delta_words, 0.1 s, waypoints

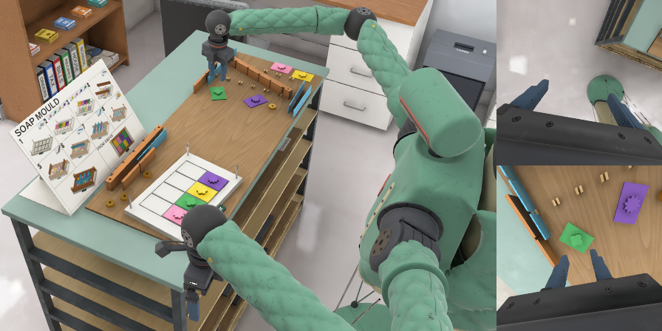R -55 1186 1746, 0 100 -1, 82 0 -58, 41. L -42 1025 701, 0 100 0, 32 0 95, 110. Base. Camera 1289, 3 68 73, 100 -5 0

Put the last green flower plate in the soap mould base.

R right 2 down 20 away 13 tipaway 1 cw 1 L down 1 near 1 B500501500
